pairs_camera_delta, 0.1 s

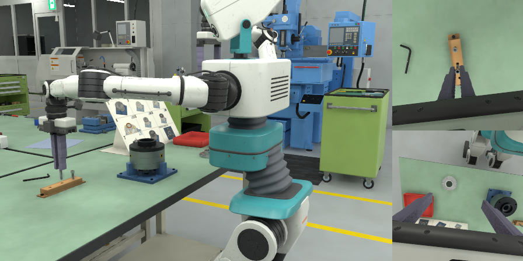R 55 -240 1632, 0 98 20, -50 17 -85, 128. L -458 119 1322, 0 98 19, 87 10 -49, 12. Base. Camera 1256, 0 -98 -20

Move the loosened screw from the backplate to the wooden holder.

R: position x=+0 y=+0 z=+0 | L: position x=+0 y=+2 z=+1 grip=-12 | base forward=+0 left=+0 turn_left=+0.0
